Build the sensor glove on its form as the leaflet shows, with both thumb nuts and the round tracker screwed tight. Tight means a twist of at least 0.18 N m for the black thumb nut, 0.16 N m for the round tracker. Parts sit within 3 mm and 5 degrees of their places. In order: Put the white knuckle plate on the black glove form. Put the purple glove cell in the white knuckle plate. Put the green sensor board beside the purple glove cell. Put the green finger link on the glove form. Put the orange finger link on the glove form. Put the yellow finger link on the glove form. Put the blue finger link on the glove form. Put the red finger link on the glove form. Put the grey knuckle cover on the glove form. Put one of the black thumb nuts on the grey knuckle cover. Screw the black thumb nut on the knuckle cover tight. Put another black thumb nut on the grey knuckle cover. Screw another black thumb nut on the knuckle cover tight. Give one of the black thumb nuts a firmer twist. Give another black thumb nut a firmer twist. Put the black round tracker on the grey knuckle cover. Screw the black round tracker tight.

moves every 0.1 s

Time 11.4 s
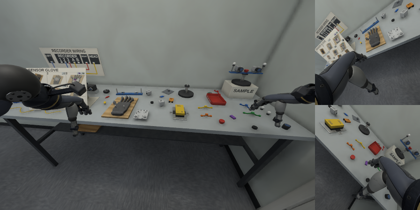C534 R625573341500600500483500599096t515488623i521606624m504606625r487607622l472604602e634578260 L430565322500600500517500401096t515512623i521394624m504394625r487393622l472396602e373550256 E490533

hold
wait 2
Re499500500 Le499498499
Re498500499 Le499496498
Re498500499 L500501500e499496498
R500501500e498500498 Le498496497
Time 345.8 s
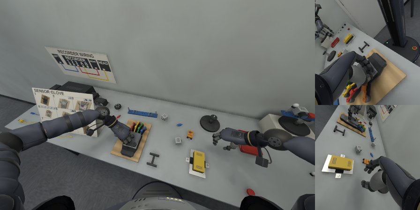C548 R585632300500600500423501564030t515524625i524570625m507570625r490540566l479539560e642546228 L453651314500600500412500548015t521468624i524437625m507440625r490459558l479460552e382576275 E500548

L499500497500505501500
L499500497500511501500t494470487r500499499l500499499
L498500498500515500500e507498511
L498500498500516500500
L498500498500512501500t493470486i497516494m499514493r499499499
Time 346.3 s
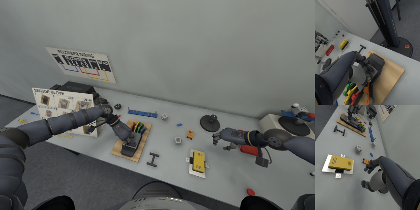C548 R585632300500600500423501564030t515524625i524570625m507570625r490540566l479539560e642546228 L453651314500600500423500564015t521469624i524437625m507440625r490458556l478459551e385576279 E500548

hold
L498499497499502500500
Lt491470487r500499500
L498500497
L498500497500505501500
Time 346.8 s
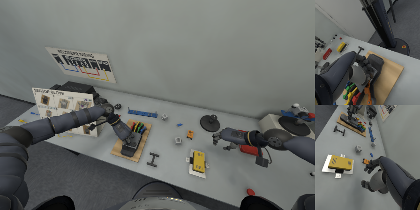C548 R585632300500600500423501564030t515524625i524570625m507570625r490540566l479539560e642546228 L453651314500600500427500568014t520468624i524437625m506440625r490457556l478459551e386576280 E500548

L498499497500511501500
L498500498500515500500t491470486
L498500498500516500500
L498499498500512501500
L498499498500506501500t490470486
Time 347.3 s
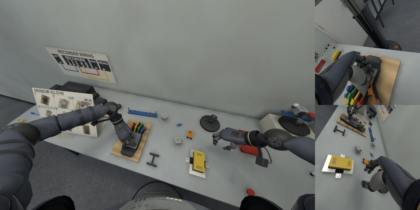C548 R585632300500600500423501564030t515524625i524570625m507570625r490540566l479539560e642546228 L453651314500600500444500583014t519468624i524437625m506440625r490457556l478459551e390577284 E500548

hold
hold
L498500498500508500500
L498500498500515500500
L498500498500517501500t489470486
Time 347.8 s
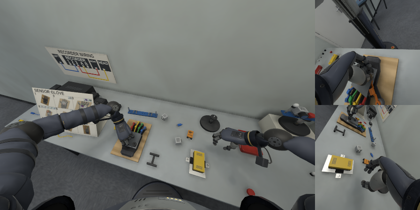C548 R585632300500600500423501564030t515524625i524570625m507570625r490540566l479539560e642546228 L453651314501600500454500589015t518468624i524437625m506440625r490457556l478459551e392577286 E500548

L498500498500515501500
L497499498499510501500
hold
hold
L497500498501508500500
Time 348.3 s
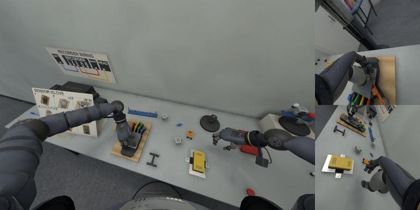C548 R585632300500600500423501564030t515524625i524570625m507570625r490540566l479539560e642546228 L453651313500600500467500594015t517469624i524437625m506441625r490457556l478459551e394578288 E500548

L497500498501514500500
L497499498500517501500e508496509
L497500498499516501500
L497500498500510501500
hold
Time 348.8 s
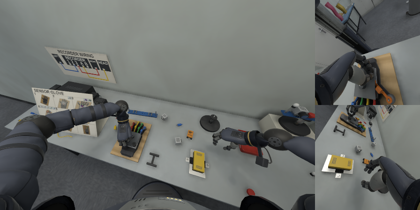C548 R585632300500600500423501564030t515524625i524570625m507570625r490540566l479539560e641546228 L453651313500600500489500599015t518469624i524437625m505441625r490457556l478459551e398577292 E500548

L497499498500502500500
hold
hold
L497500498500508501500
L497500498500515501500
